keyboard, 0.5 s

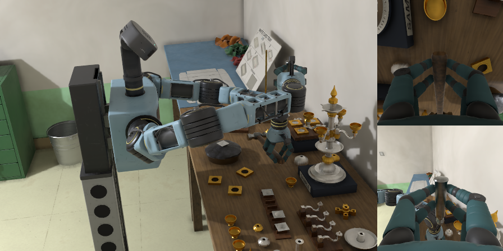R 295 529 1401, 14 3 99, 99 -2 -14, 14, tips 18 -14 131, 19 17 130, -19 16 130, -19 -15 130. L 283 900 1492, 0 100 4, -98 1 -22, 19, tips 19 16 129, 19 -19 130, -19 -18 131, -19 16 131. Base. Camera 967, -3 45 89, 100 6 0

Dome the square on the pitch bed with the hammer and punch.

R> w1 x14 L> a6 r27 w41 x15
